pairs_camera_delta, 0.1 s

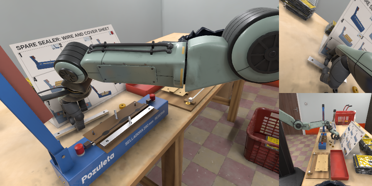R -201 106 556, 11 88 45, -59 -31 75, 2, tips 23 40 129, 28 68 131, 8 54 76, -14 52 67. Base. Camera 352, -9 -87 -48

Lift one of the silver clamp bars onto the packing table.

position x=+0 y=+7 z=+3 rotation rx=+0.1 ry=-0.1 rz=+0.2 grip=-2 thumb thumb_x=+2 thumb_y=+15 thumb_z=-8 index index_x=+0 index_y=-14 index_z=-9 middle middle_x=+0 middle_y=+0 middle_z=+1 ring ring_x=+0 ring_y=+0 ring_z=+0 | base forward=+0 left=+0 turn_left=+0.0
